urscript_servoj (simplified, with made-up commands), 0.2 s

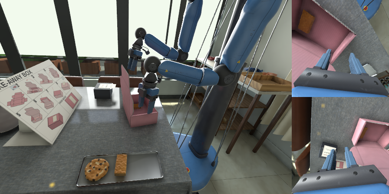R joints 8 -4 123 9 -103 -26, 451 -234 218, 29 12 -95, -37 93 0, 30. L joints -17 1 100 0 -97 45, 442 103 113, 7 -2 -100, -45 89 -5, 58. Torso joints 760. Base. Camera 626 643 489, -28 -83 -48, -96 28 7
right: servoj([0.1416, -0.0614, 2.1408, 0.1607, -1.7999, -0.4606])
right: rq_move(173)
left: servoj([-0.3049, 0.0209, 1.7468, -0.0045, -1.6948, 0.7769])
left: rq_move(99)
set_torso([0.760])
set_base([0.000, 0.000, 0.0000])

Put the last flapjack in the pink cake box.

right: servoj([0.1398, -0.0618, 2.1417, 0.1591, -1.8001, -0.4593])
left: servoj([-0.1769, -0.0145, 1.7791, -0.0060, -1.6791, 0.7884])
left: rq_move(85)
set_base([0.000, 0.000, -0.0001])
